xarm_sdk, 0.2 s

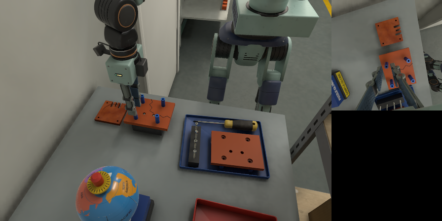R 478 -414 113, 1 -1 -100, -99 10 -1, 26. Base. Camera 902 -241 589, -65 -12 -75, -14 99 -3
arm.set_servo_cartesian([477.9, -414.5, 113.1, -179.6, -0.5, -96.0])
arm.set_gripper_position(162)
base.move(0.0, 0.0, 0.0)

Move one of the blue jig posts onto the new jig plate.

arm.set_servo_cartesian([477.9, -414.5, 112.6, -179.6, -0.5, -96.0])
base.move(-0.1, 0.0, 0.0)
